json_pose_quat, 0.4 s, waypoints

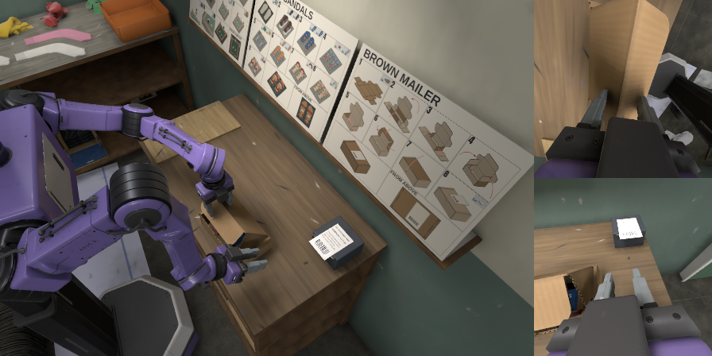R 523 -260 957, 85 6 -52, 14 -98 12, 34. L 480 -63 980, 1 0 -100, -97 -22 -1, 55. Base. Camera 375 -688 1884, 24 57 -78, 92 -40 -1
{"right": {"position": [0.523, -0.260, 0.957], "rotation": [0.017, 0.866, 0.090, 0.491], "gripper": 0.034}, "left": {"position": [0.480, -0.063, 0.980], "rotation": [0.004, -0.782, 0.623, -0.001], "gripper": 0.055}, "base": [0.000, 0.000, 0.000]}

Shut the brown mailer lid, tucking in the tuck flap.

{"right": {"position": [0.566, -0.270, 0.954], "rotation": [-0.112, 0.882, -0.074, 0.453]}, "left": {"position": [0.468, -0.066, 0.958], "rotation": [0.146, -0.769, 0.611, -0.117], "gripper": 0.047}}
